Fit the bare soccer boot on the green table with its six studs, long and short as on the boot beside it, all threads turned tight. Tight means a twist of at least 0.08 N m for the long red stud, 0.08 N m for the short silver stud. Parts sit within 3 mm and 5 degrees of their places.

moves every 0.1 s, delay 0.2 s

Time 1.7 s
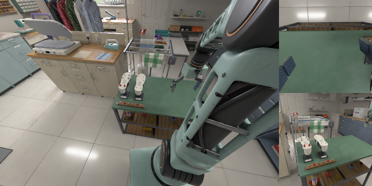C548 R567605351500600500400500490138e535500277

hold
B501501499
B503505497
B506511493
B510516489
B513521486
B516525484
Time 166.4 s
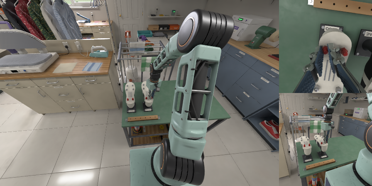C548 R524650376499600500407499463014e536518316

R500500500499556500500
R500500500500555500500
R500500500500555499500
R500500500500556499500e485501500
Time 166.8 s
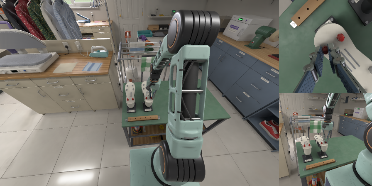C548 R524650376499600500411499545014e529517315

R500500500500556500500
R500500500500556500500
R500500500500556500500
R500500500500556500500
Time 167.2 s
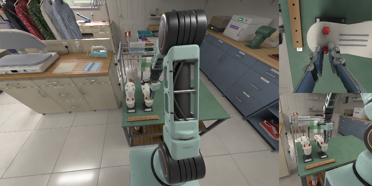C548 R523650376499600500474500596014e522517315

R500500500500556500500
R500500500500556500500
R500500500500556500500
R500500500500556500500
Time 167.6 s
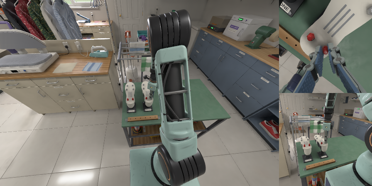C548 R524651376499600500554500584014e514518315

R500500500499553500500
R500500500499537500500
R500500500500515499500
hold
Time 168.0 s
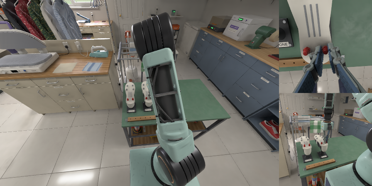C548 R524651376499600500599501517014e506520315

R500500500500500500500
hold
R500500500500500500510
hold
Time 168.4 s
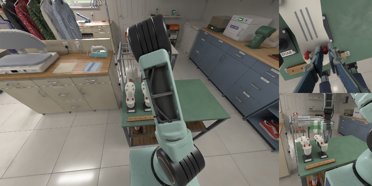C548 R524651376500600500600500504014e505521315

hold
hold
R500500500500498500500
R500500500500481500500
